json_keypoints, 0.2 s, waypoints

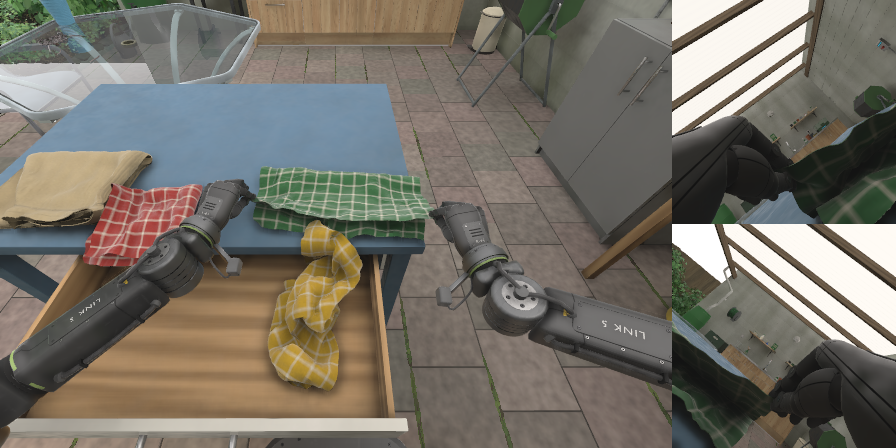R 495 -188 850, 77 17 -61, 60 13 79, 0, tips 12 39 105, 18 44 106, 4 38 105, -10 39 103, -23 40 92. L 547 173 849, 75 -24 -62, -59 19 -79, 0, tips 10 -37 105, 19 -41 105, 3 -43 107, -10 -38 102, -23 -40 92. Base. Head 0 50. Camera 129 0 1263, 64 0 -77, 0 -100 0
{"right": {"points": [401.9, -208.5, 923.0, 488.7, -189.5, 841.7, 500.6, -186.8, 857.5], "thumb": [12.3, 39.2, 104.6], "index": [18.2, 43.9, 106.0], "middle": [3.7, 37.9, 105.1], "ring": [-10.5, 38.6, 102.6], "little": [-22.9, 40.1, 92.0]}, "left": {"points": [457.5, 202.6, 923.0, 541.4, 175.2, 841.0, 553.1, 171.4, 856.8], "thumb": [9.8, -37.4, 104.5], "index": [18.7, -40.7, 105.1], "middle": [2.9, -43.4, 106.6], "ring": [-10.4, -38.2, 102.4], "little": [-23.3, -39.5, 91.5]}, "base": [0.0, 0.0, 0.000], "head": [0.000, 0.871]}

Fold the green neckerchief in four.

{"right": {"points": [407.1, -203.5, 922.1, 489.8, -183.7, 836.8, 502.4, -180.7, 852.1], "thumb": [14.6, 55.1, 97.7], "index": [16.5, 31.6, 101.0], "middle": [4.1, 34.2, 103.5], "little": [-22.8, 40.1, 92.0]}, "left": {"points": [456.4, 202.5, 920.4, 540.3, 175.0, 838.4, 552.0, 171.2, 854.1], "thumb": [14.1, -52.9, 97.6], "index": [16.2, -31.3, 100.5], "middle": [3.3, -36.8, 103.5], "ring": [-10.4, -38.7, 102.4], "little": [-23.1, -40.3, 91.3]}, "base": [0.1, -0.1, 0.000], "head": [-0.003, 0.871]}
